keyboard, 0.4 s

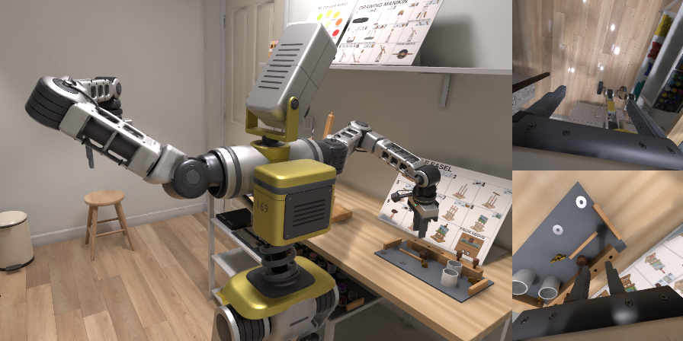R 560 518 1059, 13 97 18, -6 -18 98, 28. L -408 283 986, 0 100 0, 85 0 53, 110. Base. Camera 612, 1 29 96, 100 -3 0

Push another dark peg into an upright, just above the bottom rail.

R> d71 r10 s69 k3 q20 l15
